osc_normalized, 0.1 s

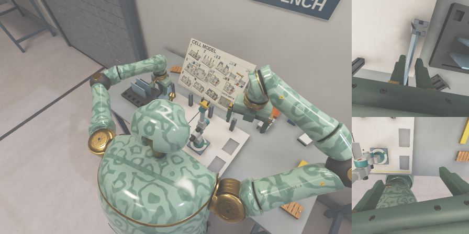R 365 -214 317, -1 0 -100, 0 -100 0, 110. L 564 254 94, 0 0 -100, 27 96 0, 20. Base. Camera -62 -183 909, 49 29 -82, 43 -90 -7

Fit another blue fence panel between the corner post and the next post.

[0.000, 0.000, 0.000, 0.000, 0.000, 0.000, -1.00, 0.009, 0.037, 0.093, -0.006, 0.006, -0.124, 0.52, 0.000, 0.000, 0.000]
